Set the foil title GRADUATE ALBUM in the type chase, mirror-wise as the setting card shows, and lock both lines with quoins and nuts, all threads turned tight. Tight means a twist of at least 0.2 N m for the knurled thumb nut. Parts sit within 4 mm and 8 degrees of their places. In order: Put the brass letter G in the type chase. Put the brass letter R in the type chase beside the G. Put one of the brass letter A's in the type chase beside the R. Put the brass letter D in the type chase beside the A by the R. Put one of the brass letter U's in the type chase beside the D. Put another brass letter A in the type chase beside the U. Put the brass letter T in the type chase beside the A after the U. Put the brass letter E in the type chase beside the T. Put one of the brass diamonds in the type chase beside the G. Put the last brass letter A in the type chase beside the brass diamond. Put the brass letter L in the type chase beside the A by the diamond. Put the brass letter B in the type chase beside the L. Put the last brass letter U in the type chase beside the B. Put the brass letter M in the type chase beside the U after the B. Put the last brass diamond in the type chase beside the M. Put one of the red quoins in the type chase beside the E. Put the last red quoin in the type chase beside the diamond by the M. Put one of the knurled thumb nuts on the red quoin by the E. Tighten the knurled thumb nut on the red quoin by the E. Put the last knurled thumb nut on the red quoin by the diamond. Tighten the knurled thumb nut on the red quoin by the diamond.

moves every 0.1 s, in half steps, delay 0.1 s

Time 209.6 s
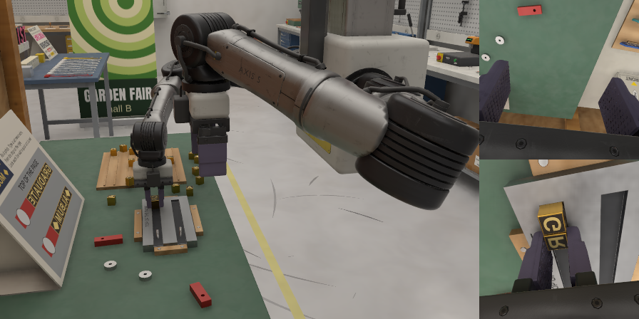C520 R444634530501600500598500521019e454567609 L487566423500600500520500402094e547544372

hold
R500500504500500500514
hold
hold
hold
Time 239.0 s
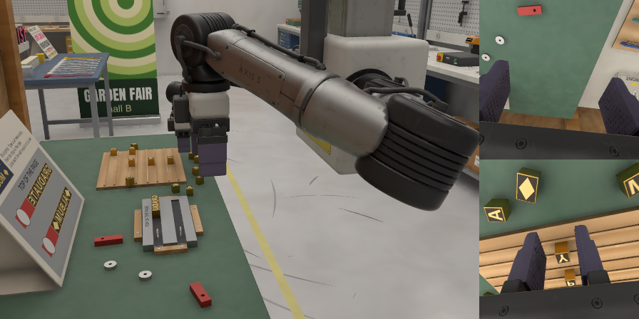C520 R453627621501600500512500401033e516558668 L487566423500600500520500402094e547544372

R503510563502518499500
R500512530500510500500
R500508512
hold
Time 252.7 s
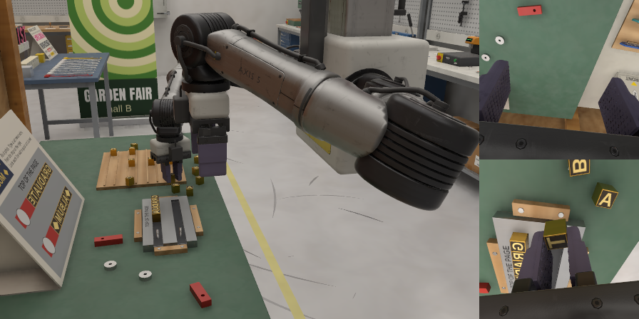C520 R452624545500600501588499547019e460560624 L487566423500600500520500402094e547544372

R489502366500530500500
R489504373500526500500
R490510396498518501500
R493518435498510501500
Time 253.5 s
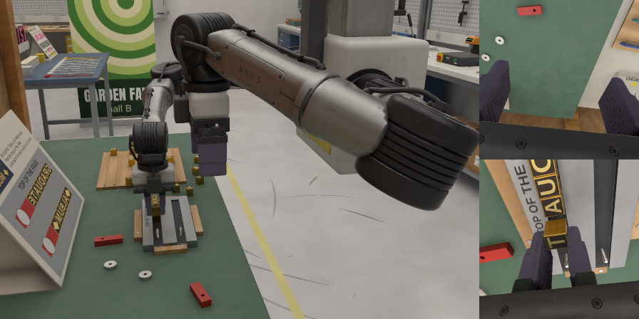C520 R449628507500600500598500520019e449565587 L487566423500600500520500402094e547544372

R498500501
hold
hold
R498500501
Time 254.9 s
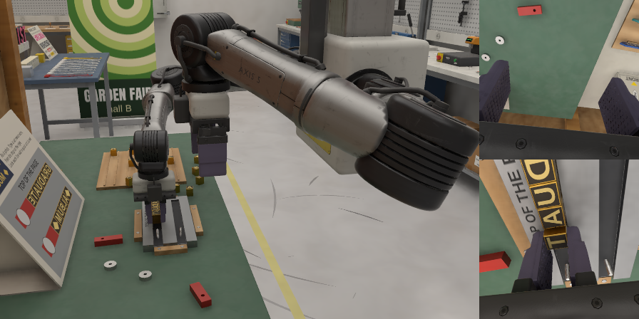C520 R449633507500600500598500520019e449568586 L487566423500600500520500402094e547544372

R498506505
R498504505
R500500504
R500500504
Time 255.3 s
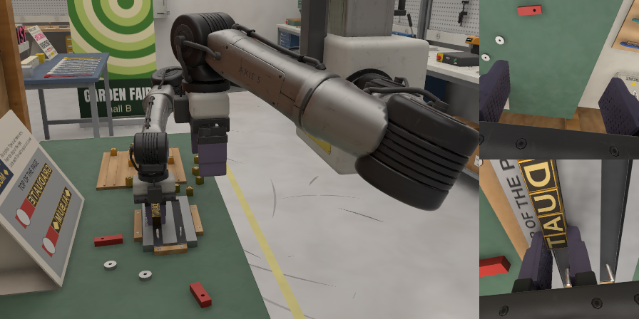C520 R449634507500600500598500520019e449569587 L487566423500600500520500402094e547544372

hold
hold
R501500502500500500500
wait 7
R500500500500500500514
hold
hold
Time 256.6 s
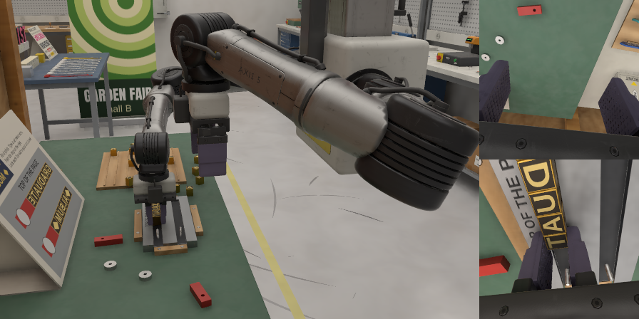C520 R449634507500600500598500520019e450569587 L487566423500600500520500402094e547544372

hold
hold
hold
R501496502
R500482504502504499500
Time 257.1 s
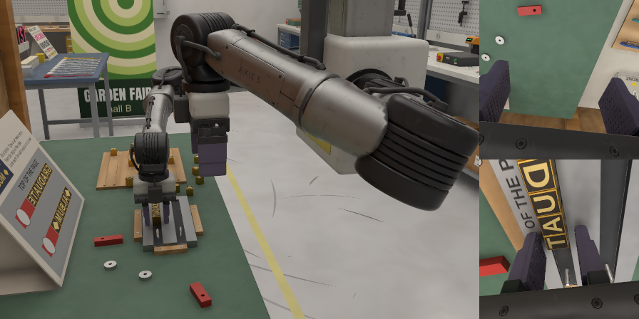C520 R449634507500600500598500520033e450569587 L487566423500600500520500402094e547544372

R502468515502512499500
R507466544500532500500
R513474573500552500500
R518486586500568500500
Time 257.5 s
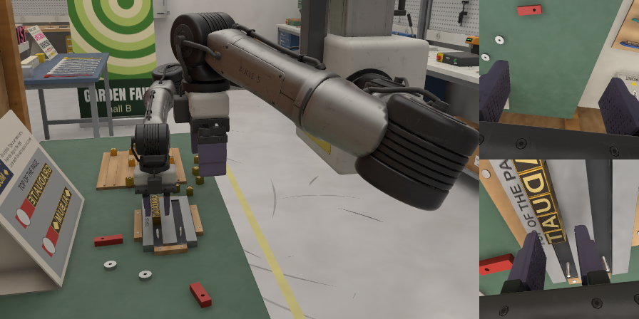C520 R450629512500600500600500509033e450567592 L487566422500600500520500402094e547544372

R519496588502578499500
R519500583502584499500e525498582
R518500582500586500500
R517500580500586500500
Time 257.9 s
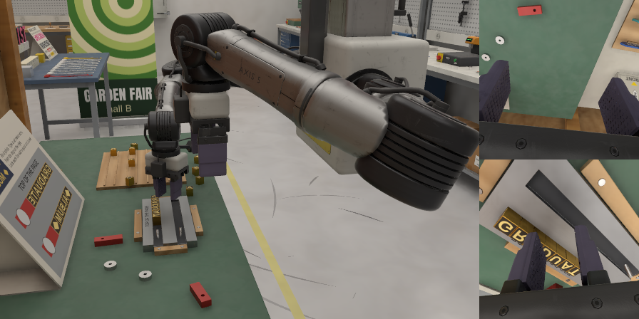C520 R454627530500600500589500454033e454566610 L487566423500600500520500402094e547544372

R516500578502586499500
R517500575502588499500
R517500575500588500500e545498573
R516500578500588500500e550492573
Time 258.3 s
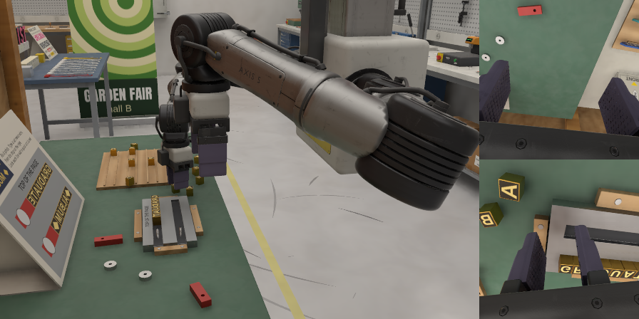C520 R458627549500600500535500406033e466567631 L487566423500600500520500402094e547544372

R515500581502586499500
R518500582502584499500
R519500583500580500500
R519502588500574500500
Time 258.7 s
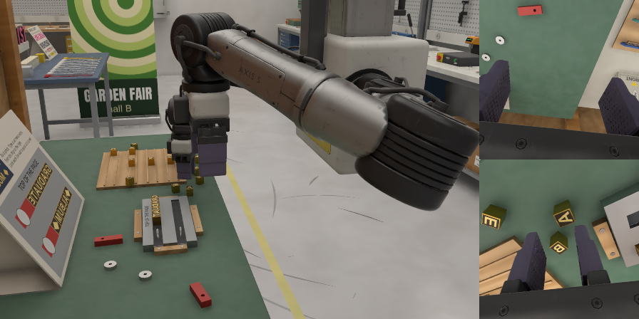C520 R461627564501600501480501402033e475566643 L487566423500600500520500402094e547544372

R518504582500562500500
R513508559501542502500
R508512535503524501500
R502510512502510499500
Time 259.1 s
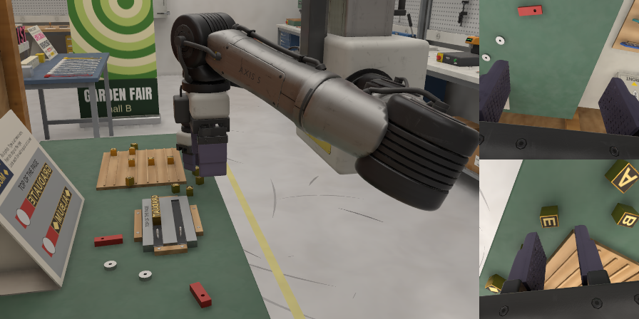C520 R465628581500600500438500421033e491565656 L487566423500600500520500402094e547544372

R499504503
hold
hold
hold
hold
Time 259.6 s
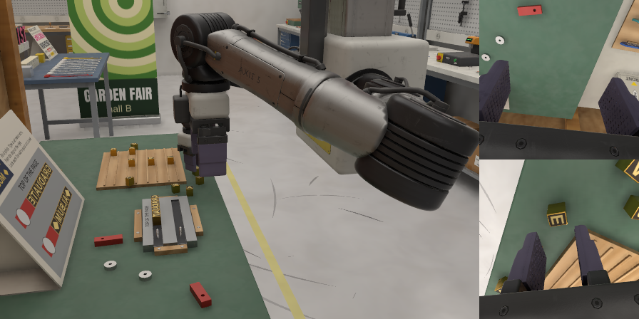C520 R466629583500600501435501424033e492565657 L487566423500600500520500402094e547544372

hold
R500498500
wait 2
R500502500
R502508499
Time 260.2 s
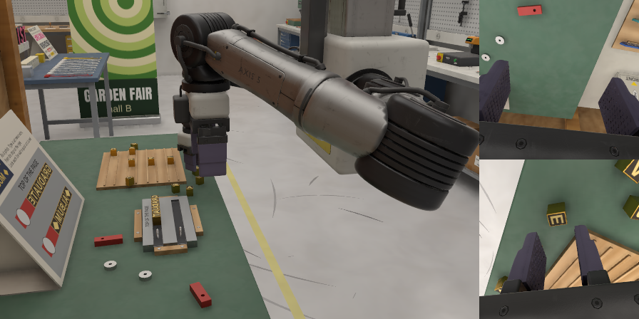C520 R466629583500600501435501424033e492565657 L487566423500600500520500402094e547544372

R501516497498500501500
R501528497
R500536500
R500532500
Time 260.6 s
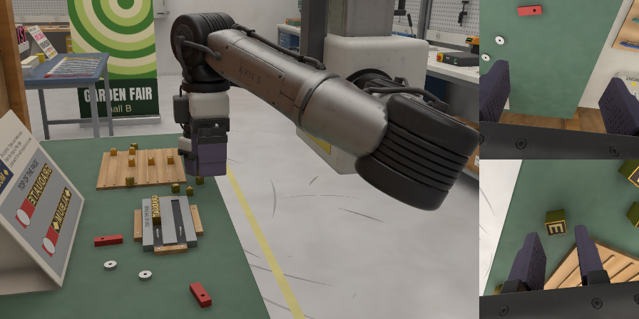C520 R466633582500600500435500424033e492566657 L487566423500600500520500402094e547544372

R500522500
hold
hold
hold
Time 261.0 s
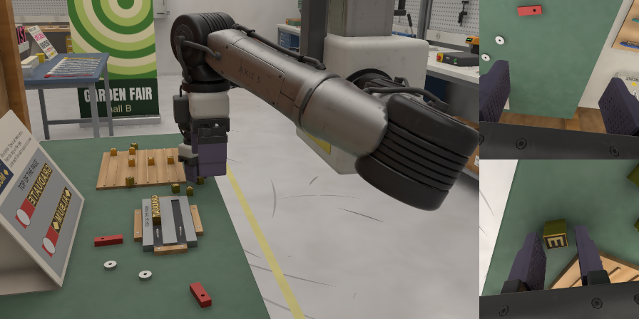C520 R466637582500600500435500424033e491568656 L487566423500600500520500402094e547544372

R500500500500500500477
hold
hold
hold
hold
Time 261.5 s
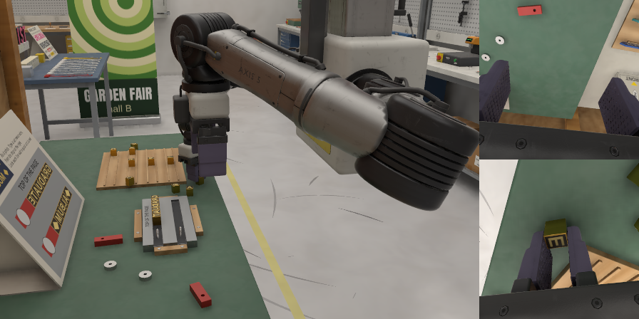C520 R466637582500600500435500424020e491568656 L487566423500600500520500402094e547544372

hold
R500490500
R500474500
R499456494500496500500
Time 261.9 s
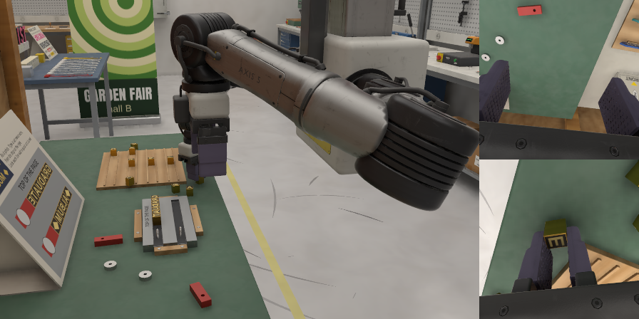C520 R466636582500600500435500424019e492568656 L487566423500600500520500402094e547544372

R496440481500486500500e486474496
R492446457500470500500e461484476
R485468428500450500500e433498450
R481488410499434498500
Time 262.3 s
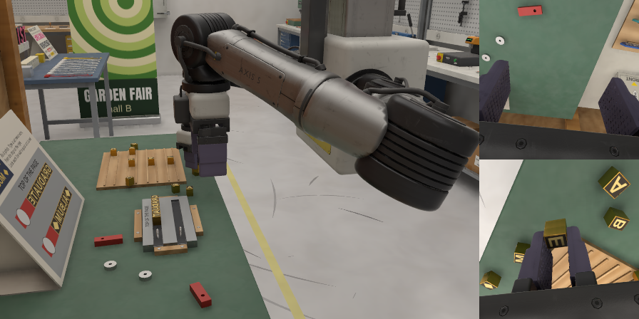C520 R465625576500600500448500414019e488564655 L487566423500600500520500402094e547544372

R480496408500424500500
R483498413500420500500
R485498417498418501500
R485500419498418501500e444496424
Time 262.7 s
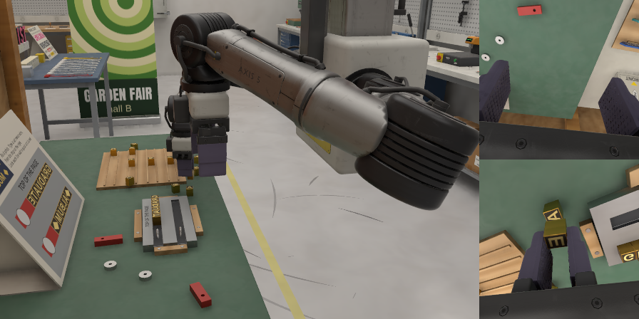C520 R460624554500600500511500401019e468567635 L487566423500600500520500402094e547544372

R485500419500416500500
R484498422500416500500
R484498422498416501500
R486500421498416501500
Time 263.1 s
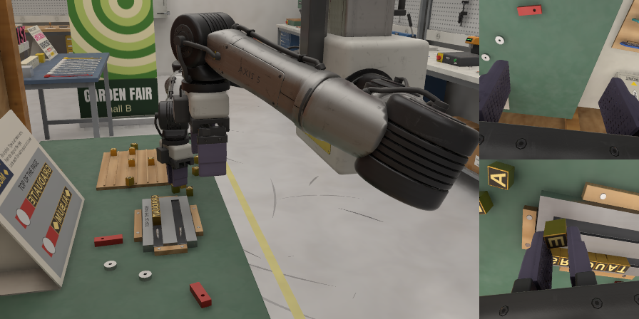C520 R457624539500600500562500421019e460566622 L487566423500600500520500402094e547544372

R485500419500418500500e467490416
R484500417500418500500
R483498413498420501500
R485500412498426501500
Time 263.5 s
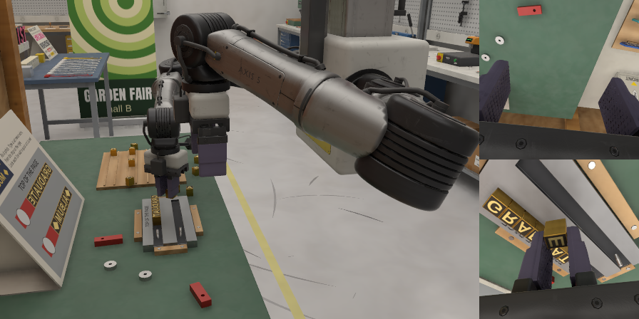C520 R453624521500600500596500472019e452565604 L487566423500600500520500402094e547544372

R482504411500434500500
R486508425500448500500
R491514452498468501500
R496514477498484501500
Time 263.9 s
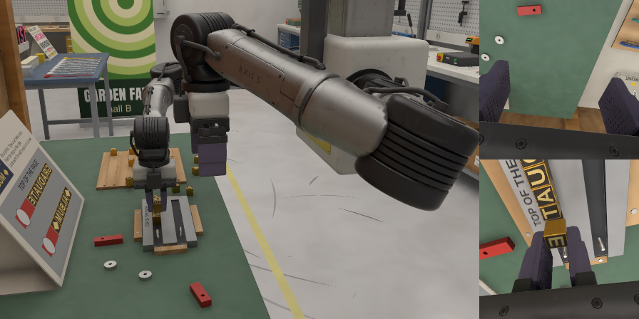C520 R450625504501600500599499516019e449565586 L487566423500600500520500402094e547544372

hold
hold
hold
hold
hold
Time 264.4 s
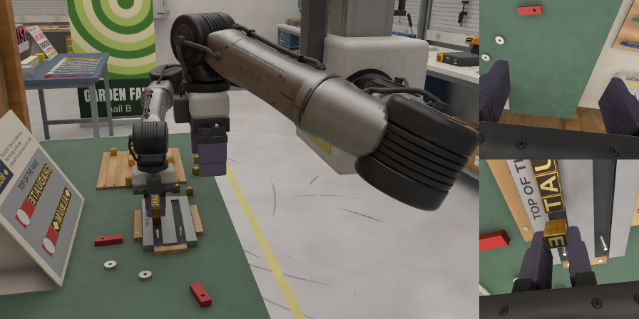C520 R450627502500600499598500520019e449567583 L487566423500600500520500402094e547544372

hold
R498500501
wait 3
R500510500503498501500
R503522501
R503526501
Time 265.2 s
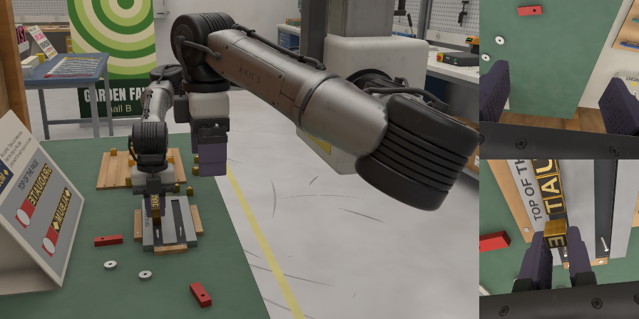C520 R450628502500600500598500521019e449567583 L487566423500600500520500402094e547544372

R500524500
R498520501
R498514501e500500500
R499508503
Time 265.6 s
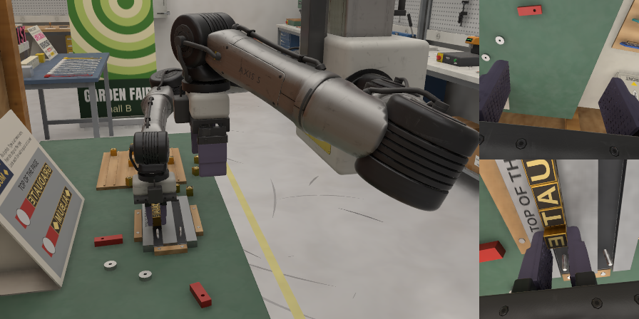C520 R450633503500600501598500521019e449570582 L487566423500600500520500402094e547544372

R499504503
R498504505
R498502505
hold
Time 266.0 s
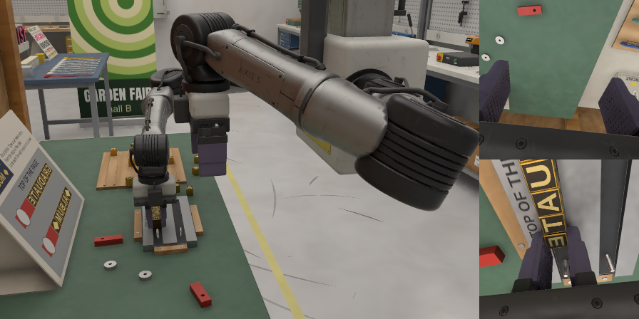C520 R450634503500600500598500521019e449570583 L487566423500600500520500402094e547544372

hold
R500500504500500500514
hold
hold
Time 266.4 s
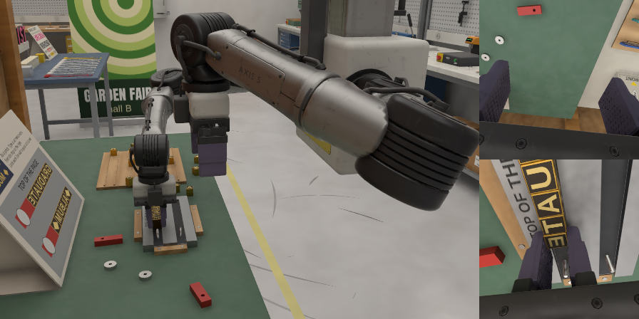C520 R450634503500600500598500521019e449570583 L487566423500600500520500402094e547544372

hold
hold
R499500498
R499498498
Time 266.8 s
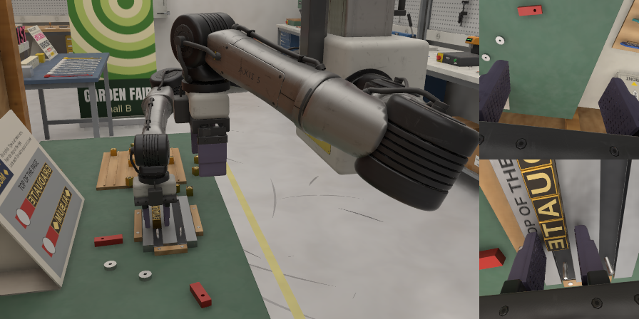C520 R450634504500600500598500521033e449570583 L487566423500600500520500402094e547544372

R501486502
R501472511500498500500
R505468541500492500500
R508470576500486500500
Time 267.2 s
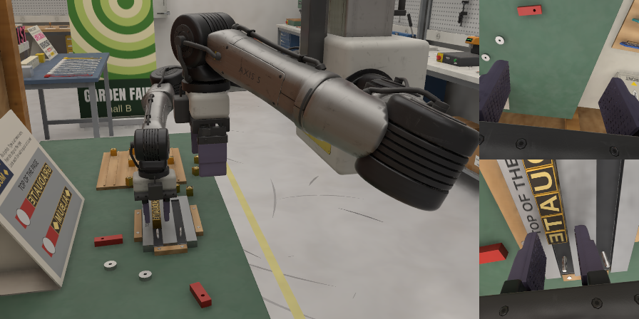C520 R450630505500600500598500522033e449568585 L487566423500600500520500402094e547544372

R512482608500478500500
R515494625502472499500e526484621
R516500631502468499500e537482624
R515500629500466500500e548482622
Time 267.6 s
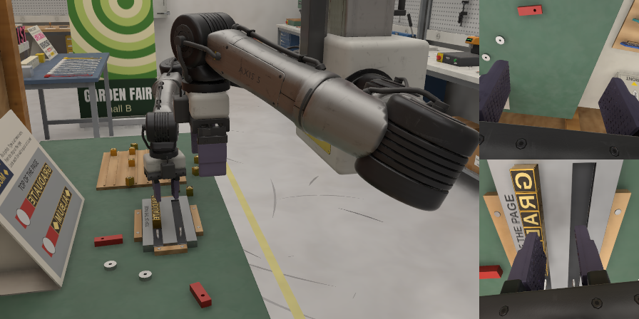C520 R453627529500600500592500539033e453564605 L487566423500600500520500402094e547544372

R516500626500464500500
R516502626502462499500
R516500626502460499500
R516500626502460499500
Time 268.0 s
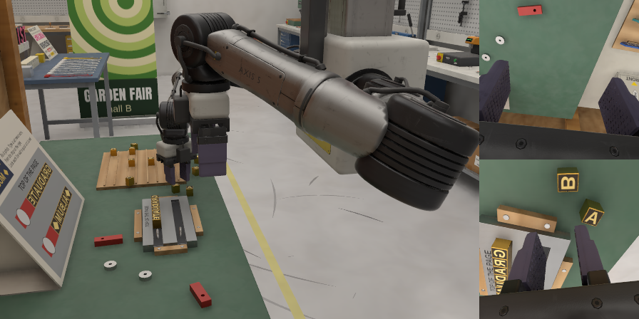C520 R457627560500600500575500566033e470561638 L487566423500600500520500402094e547544372

R515500625500460500500
R516500626500460500500
R516500626502462499500
R516500626502464499500
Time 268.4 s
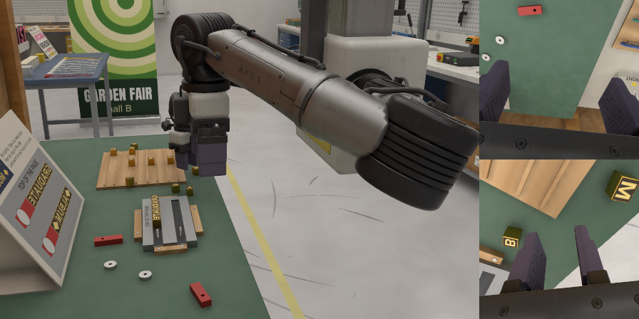C520 R460627584500600500556500583033e488560655 L487566423500600500520500402094e547544372

R515500629500466500500
R514500627500468500500
R515502620502472499500
R513504605502478499500
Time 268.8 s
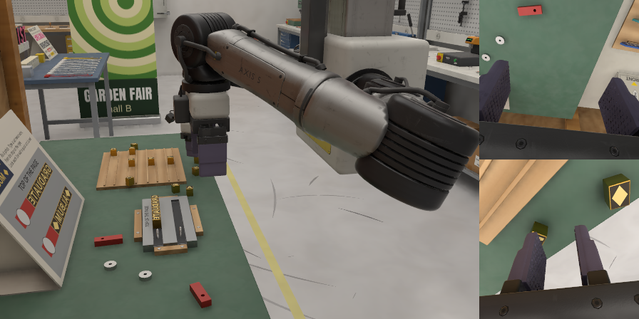C520 R464627615500600500532500595033e520558669 L487566423500600500520500402094e547544372

R507510574500486500500e563502510
R504514544501492502500e532506505
R501508518
hold
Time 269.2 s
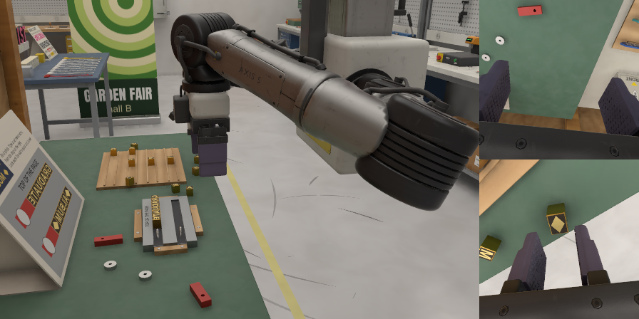C520 R465629626500600500525500597033e529559671 L487566423500600500520500402094e547544372

hold
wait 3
R499502498
hold
hold
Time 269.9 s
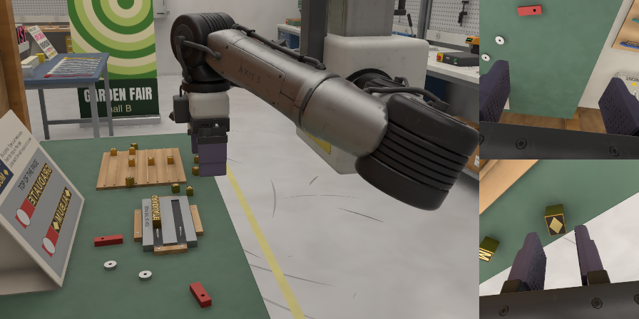C520 R465629626500600500525500597033e529559671 L487566423500600500520500402094e547544372

hold
R500506500
R500514500499500498500
R501526497
R501536497
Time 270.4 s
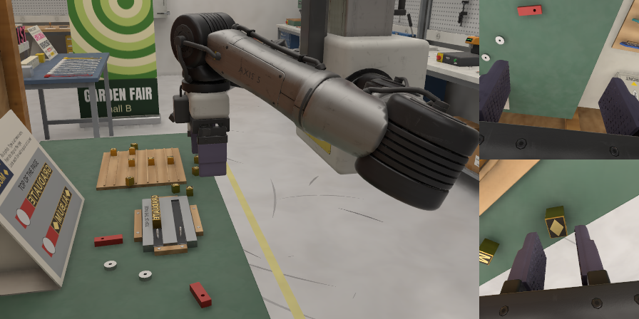C520 R465631626500600500525500597033e527559671 L487566423500600500520500402094e547544372

R501532497
R500520500
R500508500
hold
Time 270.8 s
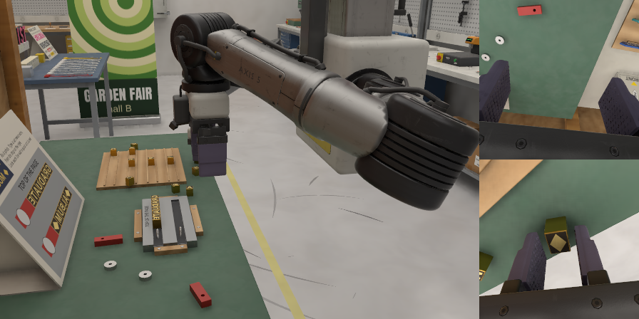C520 R465637625501600500525500597033e525559670 L487566423500600500520500402094e547544372

R500500500
hold
R500500500500500500477
hold
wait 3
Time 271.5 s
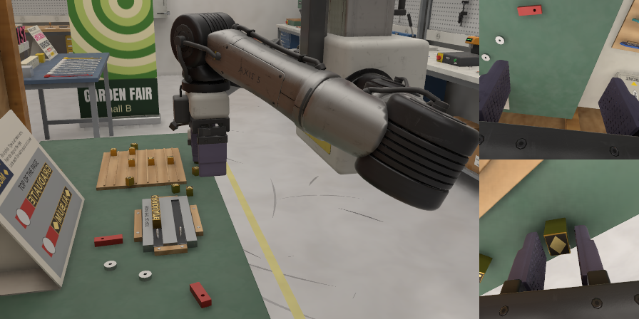C520 R465637625500600500525500597032e525559670 L487566423500600500520500402094e547544372

hold
hold
hold
R500498500
R500482500
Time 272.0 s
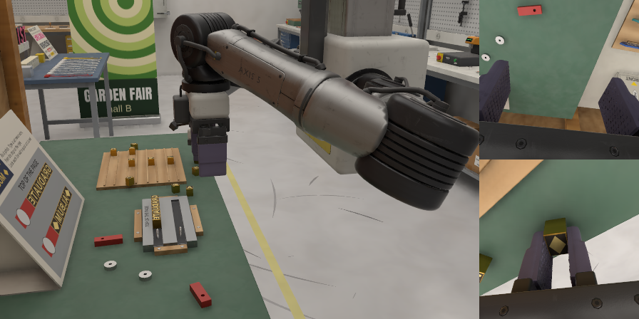C520 R465637625500600500525500597019e525559670 L487566423500600500520500402094e547544372

R499462498
R498446488500504500500
R497442470500510500500
R492458429500520500500
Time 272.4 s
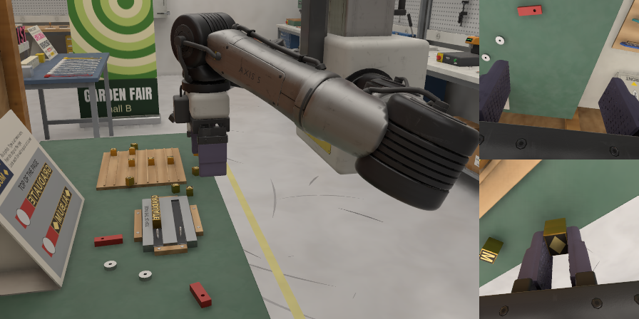C520 R465629623500600500527500596019e527558671 L487566423500600500520500402094e547544372

R490478391500532500500
R488492372500540500500
R487498370500546500500
R488500372499552498500e370496440
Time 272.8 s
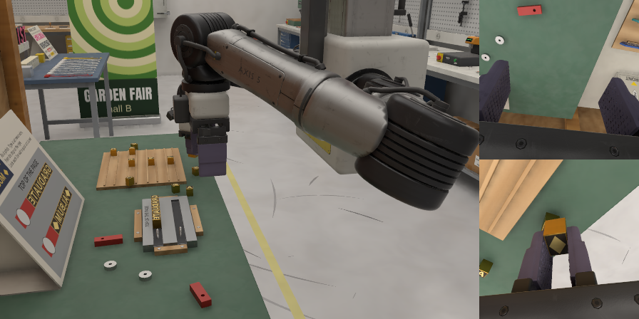C520 R463624600500600500550500587019e511558667 L487566423500600500520500402094e547544372

R488500372499556498500e372494427
R486498373500556500500e378496417
R489500373498554501500
R489498373498552501500
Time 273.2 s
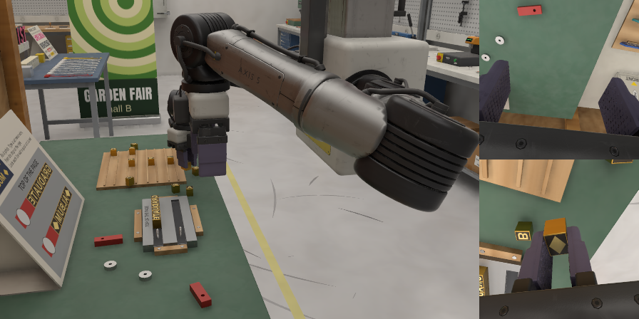C520 R460624572501600500580499560019e483558651 L487566423500600500520500402094e546544372

R489500371500550500500
R489502373500544500500
R489506387500534500500
R493514422500522500500
